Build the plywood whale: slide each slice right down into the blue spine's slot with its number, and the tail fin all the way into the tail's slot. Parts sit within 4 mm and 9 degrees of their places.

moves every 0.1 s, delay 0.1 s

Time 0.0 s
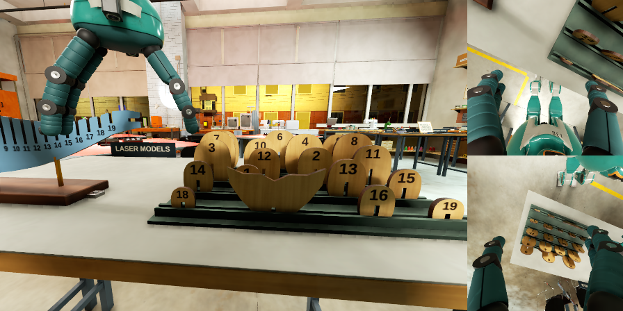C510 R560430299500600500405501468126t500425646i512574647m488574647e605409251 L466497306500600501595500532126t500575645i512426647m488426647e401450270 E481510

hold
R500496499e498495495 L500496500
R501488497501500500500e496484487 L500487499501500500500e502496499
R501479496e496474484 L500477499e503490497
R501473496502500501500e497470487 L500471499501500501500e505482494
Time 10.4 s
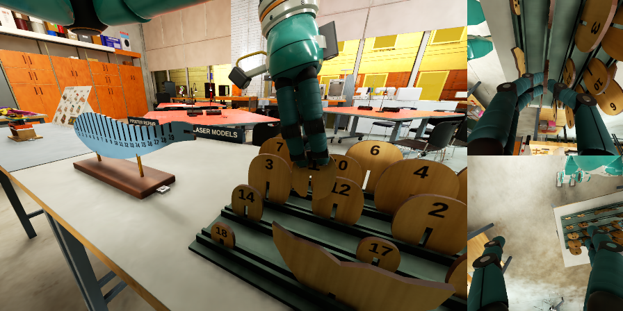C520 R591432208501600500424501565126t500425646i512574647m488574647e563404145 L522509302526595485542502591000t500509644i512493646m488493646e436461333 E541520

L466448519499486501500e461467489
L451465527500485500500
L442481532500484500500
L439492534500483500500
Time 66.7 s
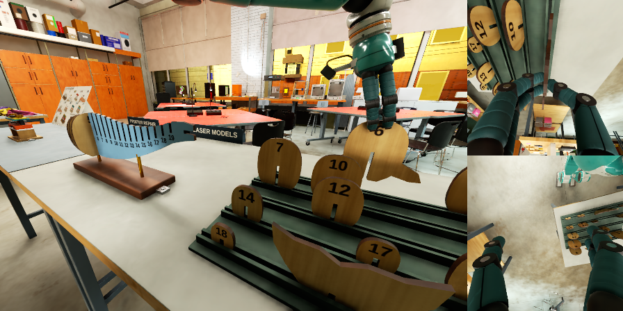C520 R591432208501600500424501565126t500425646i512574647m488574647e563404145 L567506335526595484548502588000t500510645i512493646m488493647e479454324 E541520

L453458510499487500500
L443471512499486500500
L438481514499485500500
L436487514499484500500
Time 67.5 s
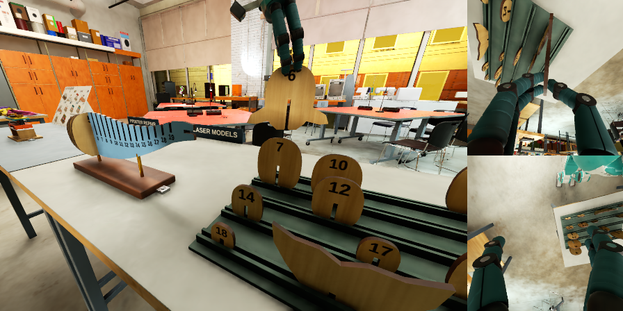C520 R591432208501600500424501565126t500425646i512574647m488574647e563404145 L519485346531595495504503600000t500510645i512493646m488493646e426442328 E541520

L436489514498480501500
L436489514498480501500
L436489514499481501500
L436489514499481501500
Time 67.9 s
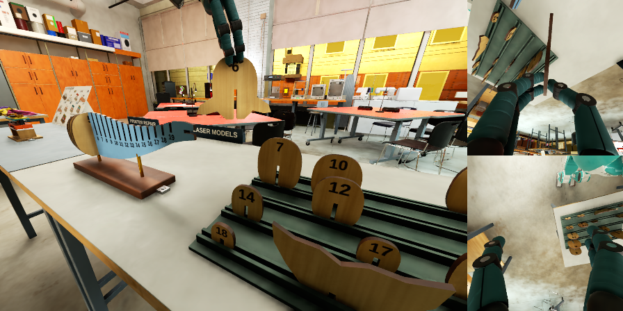C520 R591432208501600500424501565126t500425646i512574647m488574647e563404145 L491480352531595503475505597000t500510645i512493646m488493646e404442319 E541520

L436488514499480500500
L436488514499480500500
L437489514500481501500
L437489515500482501500
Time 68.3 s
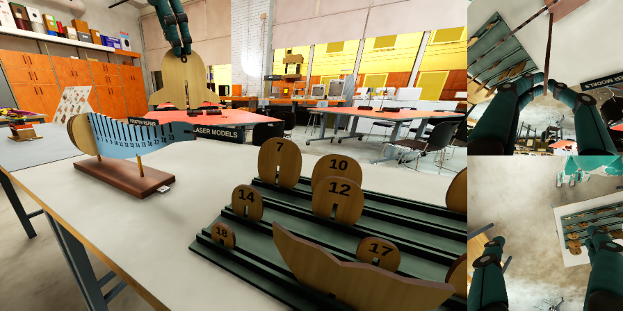C520 R591432208501600500424501565126t500425646i512574647m488574647e563404145 L463475358530595510448507585000t500510645i512493646m488493646e388442307 E541520

L436489515499483500500
L436489514499484500500e481506480
L436488514500484501500
L437489515500485501500
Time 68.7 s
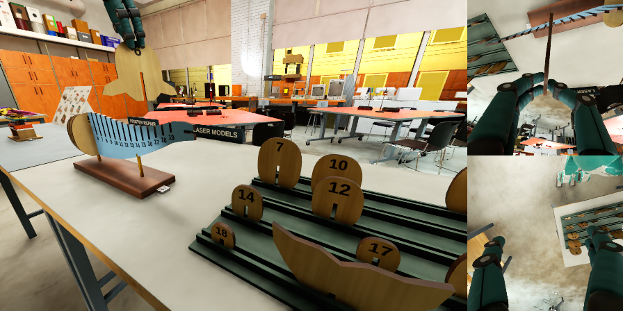C520 R591432208501600500424501565126t500425646i512574647m488574647e563404145 L436470365526595517428508569000t500510645i512493646m488493646e380444298 E541520

L436492515499487501500
L437496514500488500500
L448505511500491500500
L461514508500494501500e495504495
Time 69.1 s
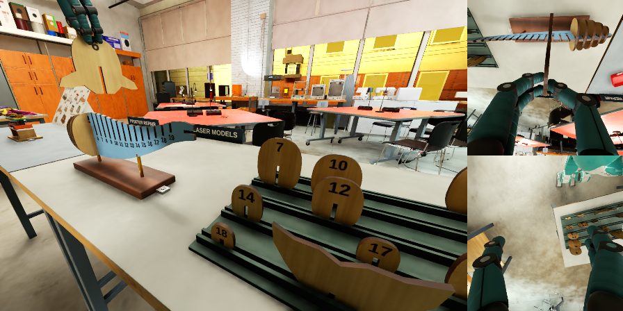C520 R591432208501600500424501565126t500425646i512574647m488574647e563404145 L408468371523595521416508554000t500510645i512493646m488493647e376445293 E541520

L479518505
L492517503
L499512501
L501507500
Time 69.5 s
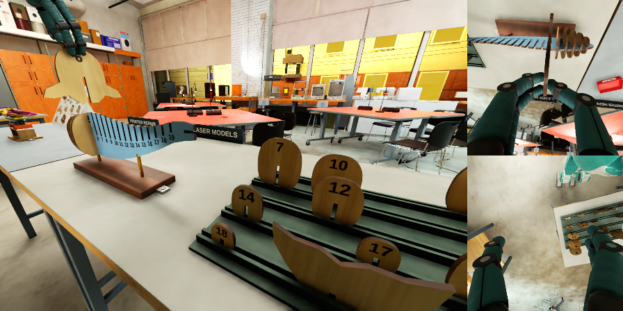C520 R591432208501600500424501565126t500425646i512574647m488574647e563404145 L400475373521595521415508551000t500510645i512493646m488493647e375446291 E541520

L501504499
L500502499
hold
hold
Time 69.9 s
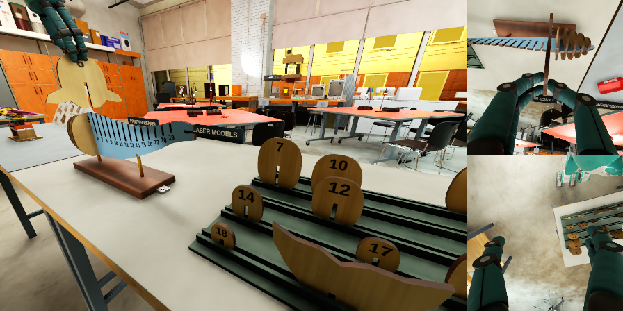C520 R591432208501600500424501565126t500425646i512574647m488574647e563404145 L401477373521595521415508551000t500510645i512493646m488493646e375446291 E541520

L500505499501500500500
L500510498502500500500
L500516498
L500519499
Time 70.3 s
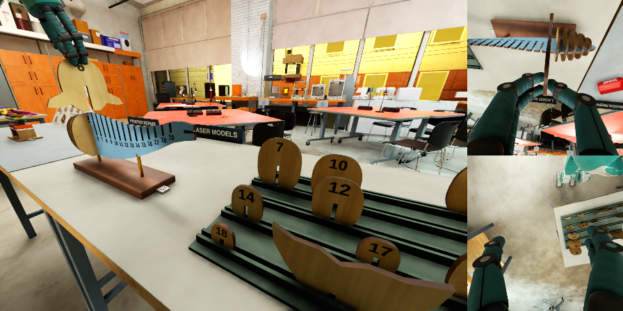C520 R591432208501600500424501565126t500425646i512574647m488574647e563404145 L401481372521595523415507552000t500510645i512493646m488493646e373447289 E541520

L500521499
L500521500
L500521500e497505497
L500521500
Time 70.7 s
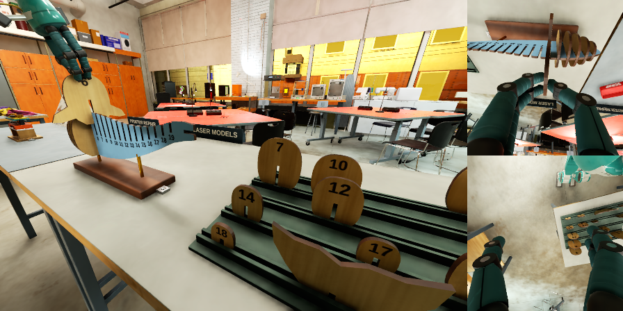C520 R591432208501600500424501565126t500425646i512574647m488574647e563404145 L401490372521595523415507552000t500510645i512493646m488493646e372448287 E541520

L500517500
L500513500
L500510499i500521489m500520489
L500510499
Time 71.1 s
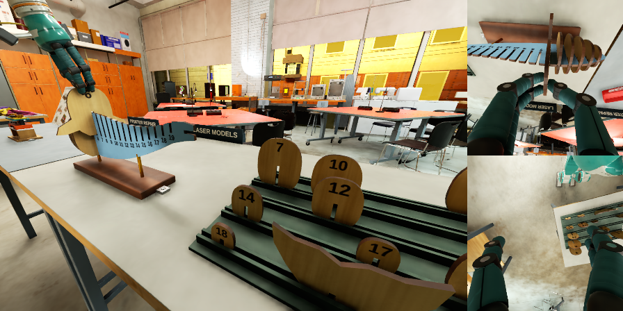C520 R591432208501600500424501565126t500425646i512574647m488574647e563404145 L401496372521595523415507552000t500510645i512493646m488493646e371449286 E541520

L500513500
L500517500
L500519500
L500518500
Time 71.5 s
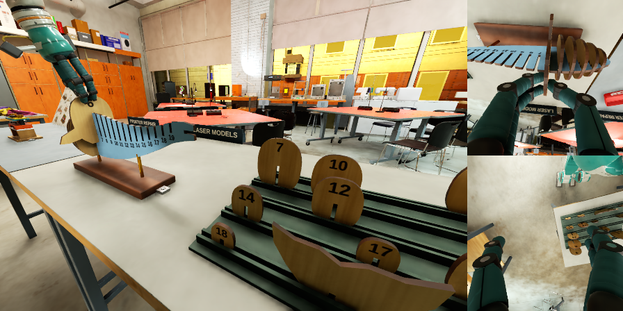C520 R591432208501600500424501565126t500425646i512574647m488574647e563404145 L401503372521595523415507552000t500510645i512493646m488493646e371449286 E541520

L500513500
L500507500
hold
hold
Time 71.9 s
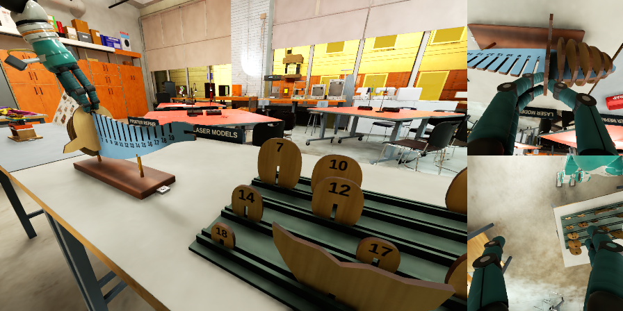C520 R591432208501600500424501565126t500425646i512574647m488574647e563404145 L401507372521595523415507552000t500510645i512493646m488493646e371449286 E541520

hold
L500500500t500487494i500511495m500510495
L500501500t500499500i500501500m500501500
Lt500502500i500499500m500499500
L501499500t500503500i500497500m500498500
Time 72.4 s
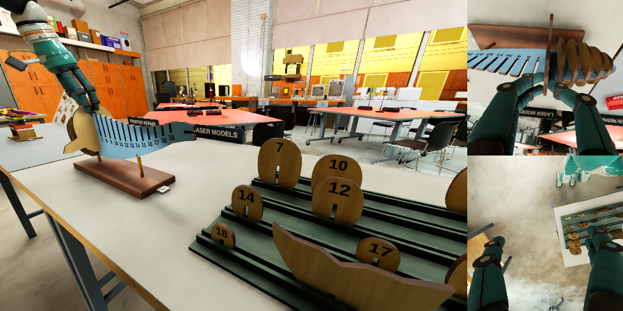C520 R591432208501600500424501565126t500425646i512574647m488574647e563404145 L401507372521595523415507552003t500512646i512492647m488491647e371449286 E541520

L502492500500501500500t500503499i500496499m500497499e499503500
L505485499500502500500t500507500i500491500m500491500e500503501
L518484495500505500500t500512500i500489500m500489500e501500502
L534489491500509501500t500509500e503498505
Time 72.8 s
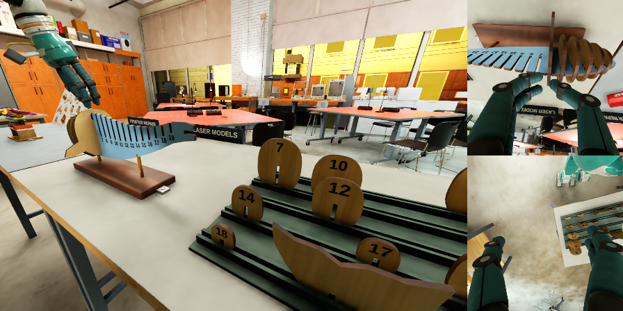C520 R591433208501600500424501565126t500425646i512574647m488574647e563404145 L404502371522595522417507555017t500519645i512484647m488485647e371449286 E541520

L548494489500513501500t500504500m500494500e505498509
L556500487500517502500e508498514
L559503486499520502500e511497519
L559504485499522502500t500499500e514496522
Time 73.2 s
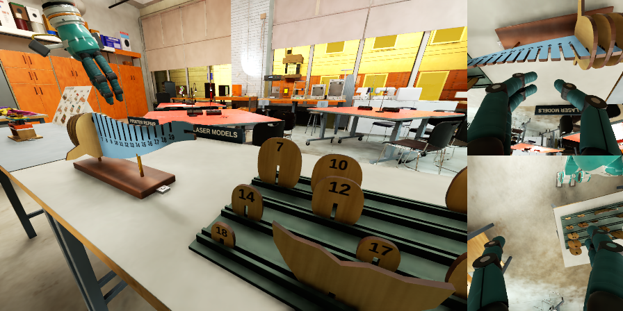C520 R591432208501600500424501565126t500425646i512574647m488574647e563404145 L427501366524596517432504573027t500523645i512479647m488479647e374448292 E541520

L560505485500524502500
L559506486500525503500
L560505486500526503500
L559505486499526503500
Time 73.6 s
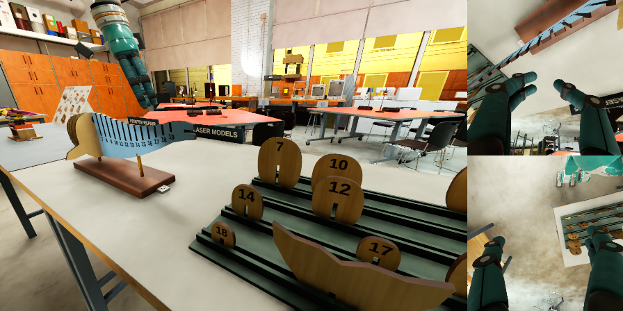C520 R591432208501600500424501565126t500425646i512574647m488574647e563404145 L452503359524597508463502593026t500522645i512479647m488479647e384445304 E541520

L559505486499527502500
L559505486500527502500
L560505485500526503500e545493530
L560505485500525503500
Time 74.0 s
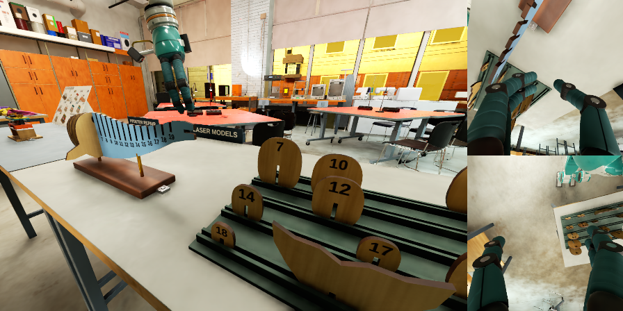C520 R591432208501600500424501565126t500425646i512574647m488574647e563404145 L478506352520598498502502600026t500522645i512479647m488479647e401443318 E541520

L560504486500524502500
L559506486500522502500
L560505486500520502500
L558506486500518502500e558499513
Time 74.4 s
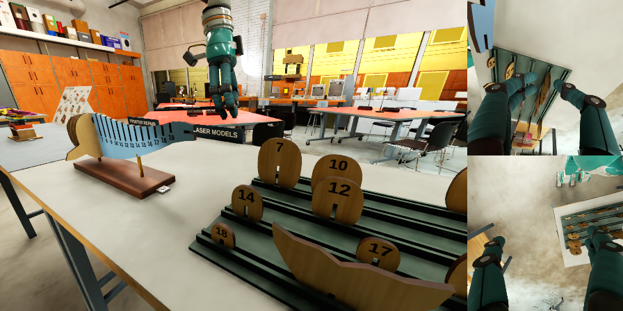C520 R591432208501600500424501565126t500425646i512574647m488574647e563404145 L504508346515599492534503594026t500522645i512479647m488479647e424443328 E541520

L551506487500515501500
L541506490500511500500
L527508493500506500500
L516507496500502500500
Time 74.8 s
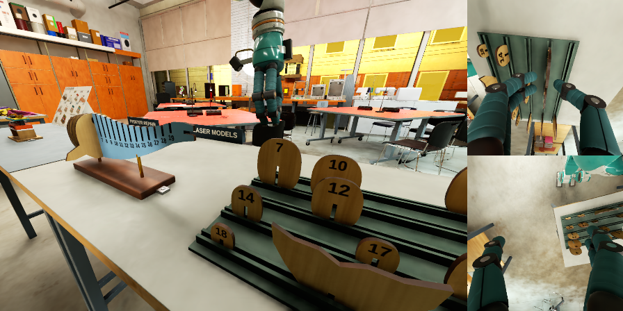C520 R591433208501600500424501565126t500425646i512574647m488574647e563404145 L522511341511599489550504587026t500522645i512479647m488479647e443444330 E541520

L507505498
L502503500
hold
L499501500
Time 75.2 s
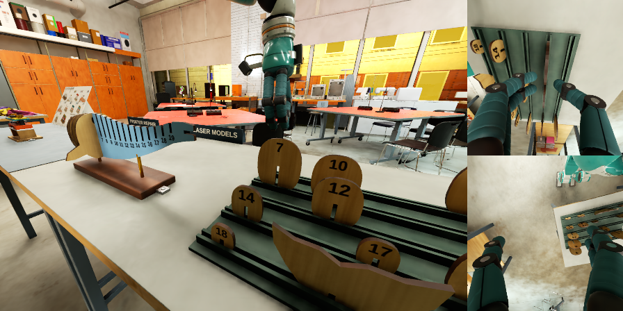C520 R591433208501600500424501565126t500425646i512574647m488574647e563404145 L524512341511599489550504587026t500522645i512479647m488479647e445445330 E541520

hold
hold
hold
L500509500501501500500t500495500i500505500m500505500
L499517500501502499500
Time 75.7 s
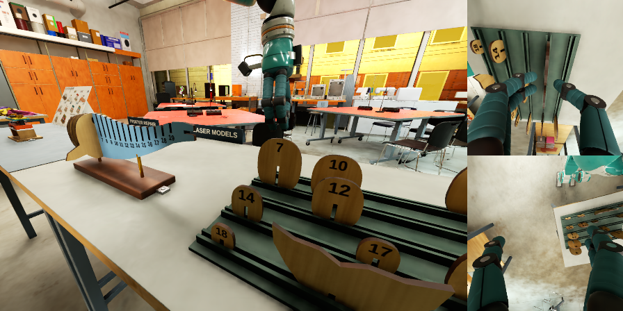C520 R591433208501600500424501565126t500425646i512574647m488574647e563404145 L523513341511599490550503587026t500522645i512479647m488479647e445445330 E541520

L499519500i500505500m500505500
L500515500t500495500i500505500m500505500
L500511500t500496500i500505500m500505500
L500507500t500496500i500505500m500505500
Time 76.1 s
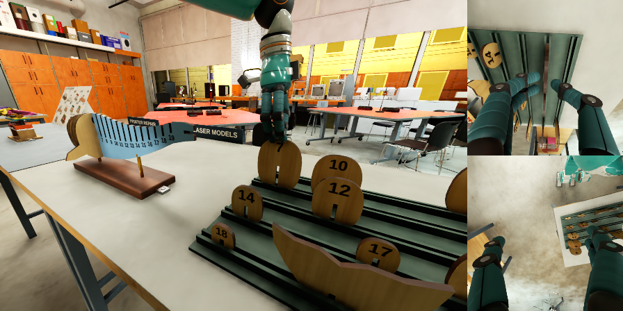C520 R591433208501600500424501565126t500425646i512574647m488574647e563404145 L523520341512599490551502586014t500516645i512485647m488485647e444448331 E541520

Lt500495500i500505500m500505500
L500502500i500505500m500505500
Lt500495500i500505500m500505500
Lt500500501i500503500m500505500
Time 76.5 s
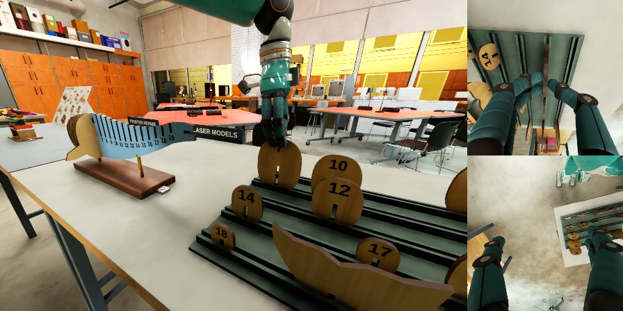C520 R591433208501600500424501565126t500425646i512574647m488574647e563404145 L523522341512599490551502586004t500511645i512490647m488490647e445449331 E541520

L500499500t500495498i500504498m500504498
L500498500t500485493i500511495m500511495
L500492500t500476486i500518491m500517491
L499484500t500475485i500519490m500519490
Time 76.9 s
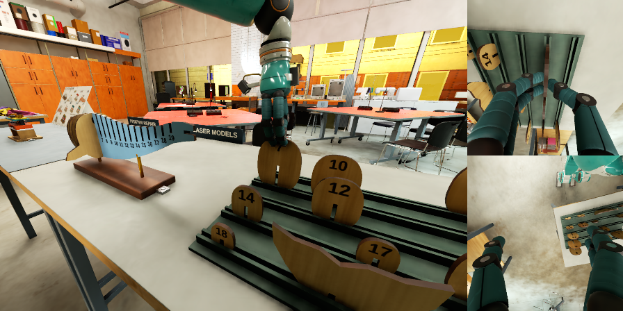C520 R591433208501600500424501565126t500425646i512574647m488574647e563404145 L523520341512599490551502586001t500510645i512492647m488492647e444448331 E541520

L492474502500497500500t500475486i500520490m500520490
L483467504500494500500t500476486
L466468508499489500500
L450473512499484500500
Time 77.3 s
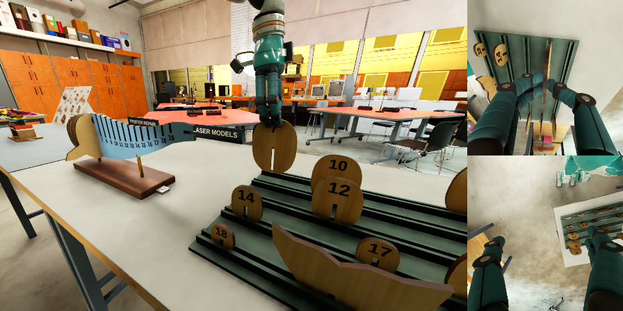C520 R591433208501600500424501565126t500425646i512574647m488574647e563404145 L515508343513599491544503590000t500509645i512492647m488492646e435443329 E541520

L441478515499480500500
L440480514499478500500e446492483
L441482514499476500500
L442482514499475501500
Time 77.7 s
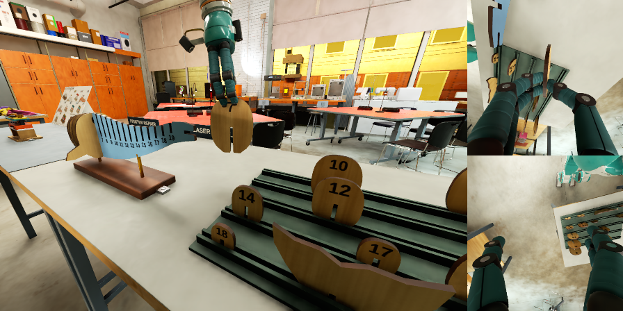C520 R591433208501600500424501565126t500425646i512574647m488574647e563404145 L490499349516598494513503599000t500509645i512492647m488492646e412440322 E541520

L441482514499474501500
L441482514499473500500
L441482515499472500500
L441482515499472501500
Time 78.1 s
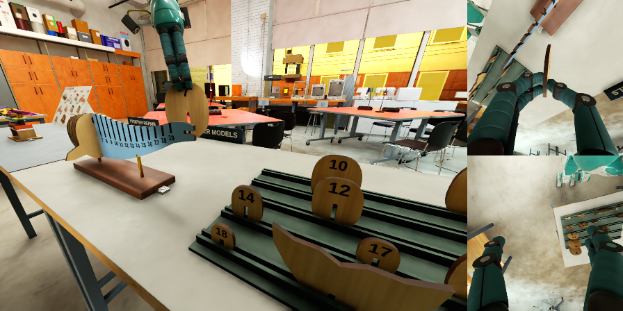C520 R591433208501600500424501565126t500425646i512574647m488574647e563404145 L465491355518598500472505596000t500509645i512492647m488492646e394442312 E541520

L441482514499472501500
L441482514499473500500
L441482515499475500500
L441483515499476501500e485508485
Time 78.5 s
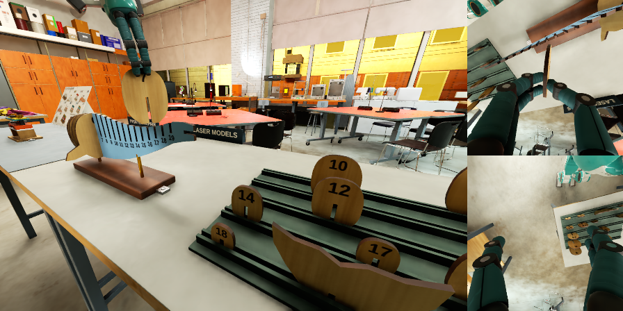C520 R591433208501600500424501565126t500425646i512574647m488574647e563404145 L439484362517598505437507577000t500509645i512492647m488492646e383445303 E541520

L441483514499478501500
L443483514499481500500
L449486512500485501500
L459491510500489501500
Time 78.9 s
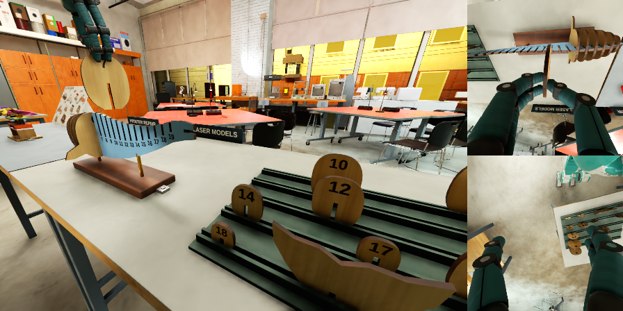C520 R591432208501600500424501565126t500425646i512574647m488574647e563404145 L415476368515598508418508556000t500509645i512492647m488492646e379446298 E541520

L472496507500494501500
L483500505500497501500
L492503502
L498505501
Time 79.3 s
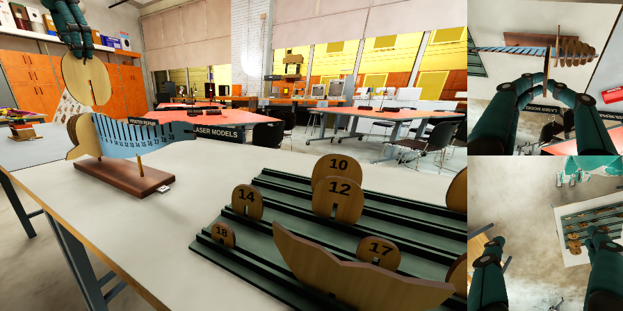C520 R591432208501600500424501565126t500425646i512574647m488574647e563404145 L406476370514599509414508551000t500509645i512492647m488492646e379446298 E541520

L500504500
L501503500
hold
hold
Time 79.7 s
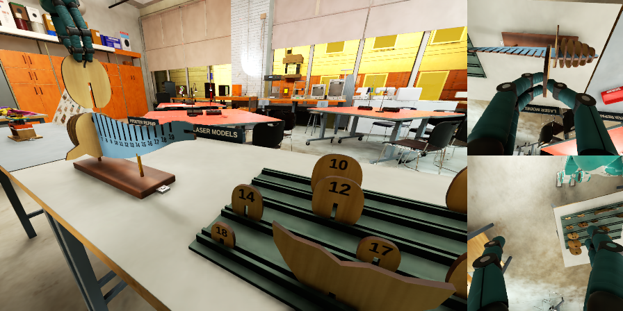C520 R591432208501600500424501565126t500425646i512574647m488574647e563404145 L406477370514599509414507551000t500509645i512492647m488492646e379446297 E541520

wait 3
L499502500500501498500
L499505499500502497500
L499506499
L500507500
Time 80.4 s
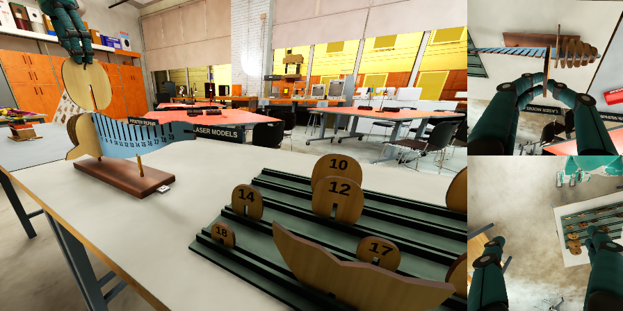C520 R591432208501600500424501565126t500425646i512574647m488574647e563404145 L406479370517598509415510552000t500509645i512492647m488492646e378447296 E541520

L500512500e497505498
L500517500
L500519500
L500521500t500477487i500521489m500520489
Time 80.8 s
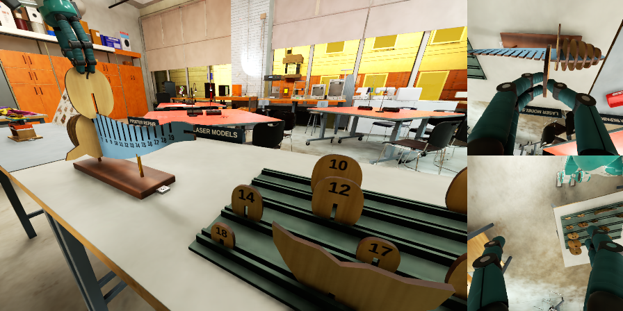C520 R591432208501600500424501565126t500425646i512574647m488574647e563404145 L406485370516598509415510552000t500509645i512492647m488492646e377449296 E541520

L500520500
L500519500
L500516499
L500512499
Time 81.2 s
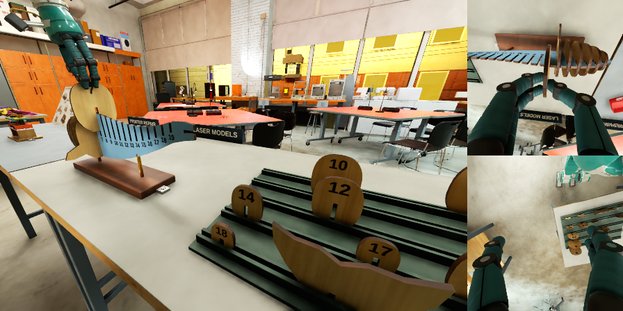C520 R591432208501600500424501565126t500425646i512574647m488574647e563404145 L406494370516598509415509552000t500509645i512492646m488492646e375449294 E541520

L500511500
L500511500
L500513500
L500515500
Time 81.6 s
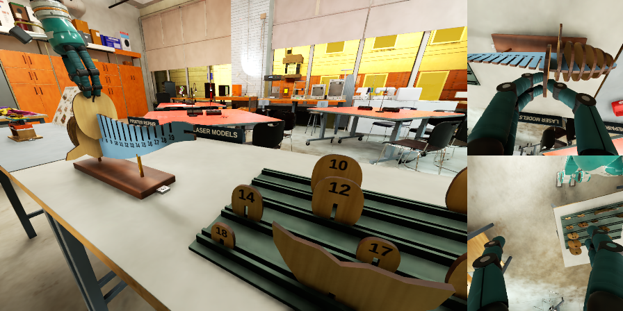C520 R591432208501600500424501565126t500425646i512574647m488574647e563404145 L406499370516598509415510552000t500509645i512492646m488492646e375449293 E541520

L500516500e499504500
L500516500e499505501
L500511500
L500506500
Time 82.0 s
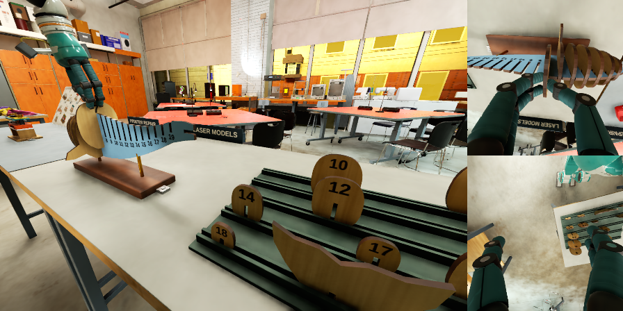C520 R591432208501600500424501565126t500425646i512574647m488574647e563404145 L406505370516598509415510552000t500509645i512492646m488492646e374451293 E541520

L500503500
hold
hold
L500501500t500482491i500516493m500515493
Lt500494498i500506498m500505498
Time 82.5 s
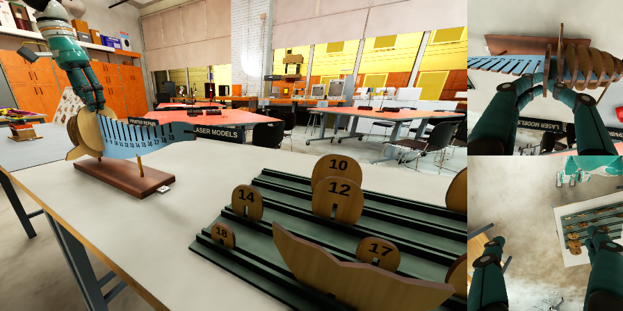C520 R591432208501600500424501565126t500425646i512574647m488574647e563404145 L406506370516598509415510552000t500509645i512492647m488492646e374451293 E541520

Lt500501500i500499500m500499500
L500499500t500502500i500498500m500498500
L500492500t500503499i500497499m500497499
L500484500t500504499i500496499m500496499
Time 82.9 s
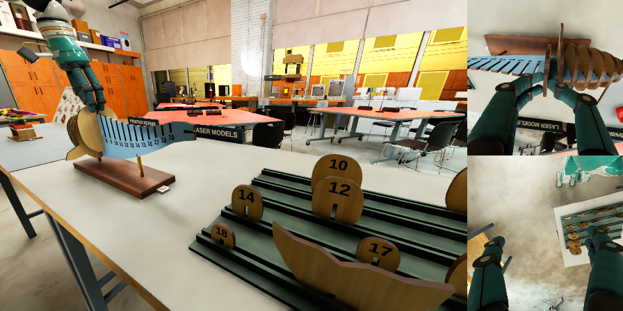C520 R591432208501600500424501565126t500425646i512574647m488574647e563404145 L406505370517598509415510552005t500512645i512490647m488490647e375451293 E541520

L500477500t500511500i500489500m500489500
L500474500t500509501
L500478500
L500486500
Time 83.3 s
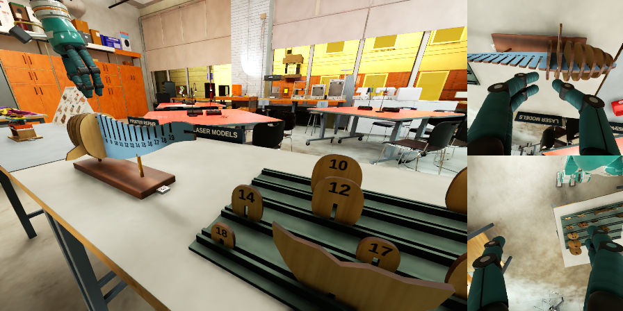C520 R591432208501600500424501565126t500425646i512574647m488574647e563404145 L406495370517598509415510552024t500521645i512480647m488480647e375449294 E541520

L500494500
hold
hold
hold
B500496500
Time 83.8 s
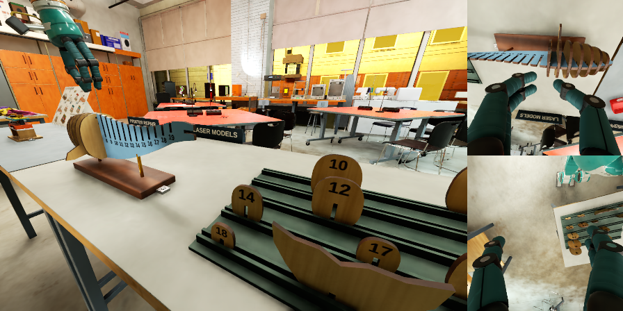C520 R591432208501600500424501565126t500425646i512574647m488574647e563404145 L406494370516598509415510552026t500522646i512479647m488479647e375449294 E541520

B501490500
B503483500
B504477500
B505472501
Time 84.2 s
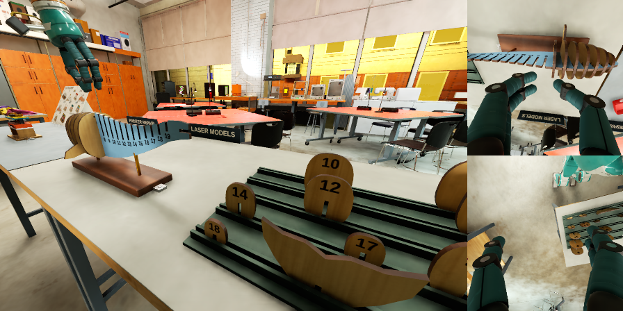C520 R591432208501600500424501565126t500425646i512574647m488574647e562404145 L406494370517598509415510552026t500522646i512479647m488479647e375449294 E541520

L501499500 B505468501
B506466500
B506466500
B505468500
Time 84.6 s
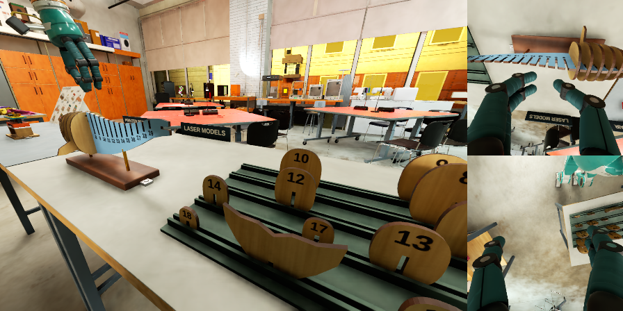C520 R591432208501600500424501565126t500425646i512574647m488574647e563404145 L406493370517598509415510552026t500522646i512479647m488479647e375449294 E541520

B505470500
B504474500
B503479501
B502486500
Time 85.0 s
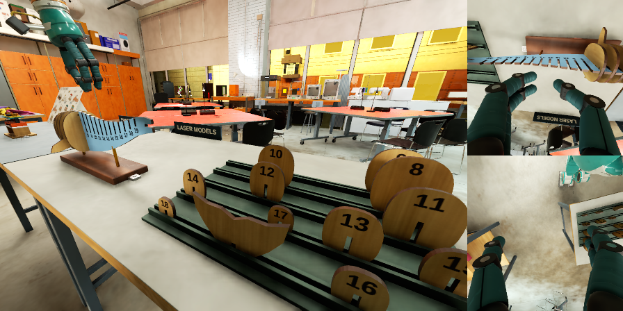C520 R591432208501600500424501565126t500425646i512574647m488574647e562404145 L406493370516598509415509552026t500522646i512479647m488479647e374449295 E541520

B501493500
hold
hold
hold
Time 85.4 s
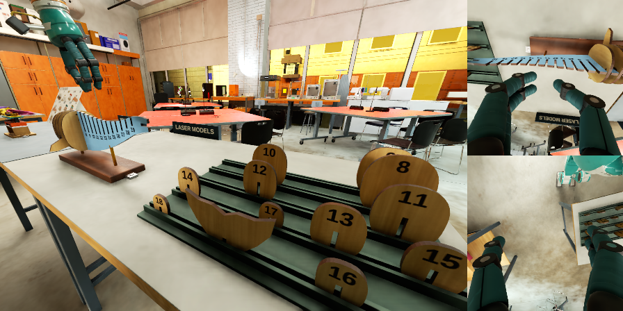C520 R591432208501600500424501565126t500425646i512574647m488574647e563404145 L406494370516598509415510552026t500522646i512479647m488479647e376449294 E541520

hold
hold
hold
hold
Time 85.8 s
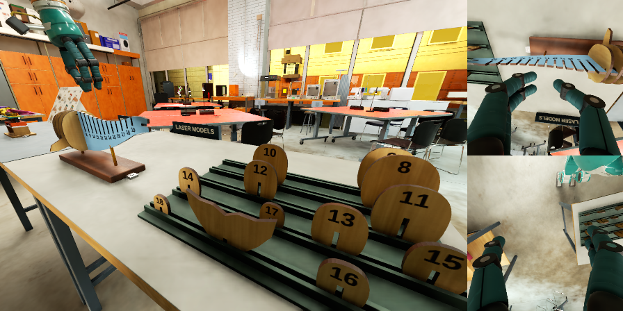C520 R591432208501600500424501565126t500425646i512574647m488574647e563404145 L406493370516598509415510552026t500522646i512479647m488479647e375449294 E541520

L507501498500501500500
L516502495500502500500
L528503491500505500500
L538504488500507499500
